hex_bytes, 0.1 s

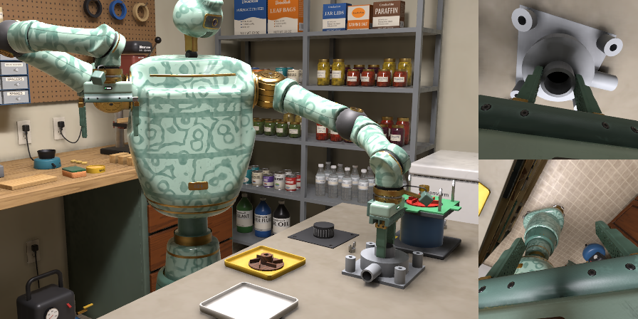R -314 161 1288, 0 100 0, -98 0 -22, 110. L 347 436 1215, -1 100 1, -57 0 -82, 47. Base. Camera 493, 0 18 98, 100 0 0

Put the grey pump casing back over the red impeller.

8008008008008008000008038027A2800800800AE4800800800
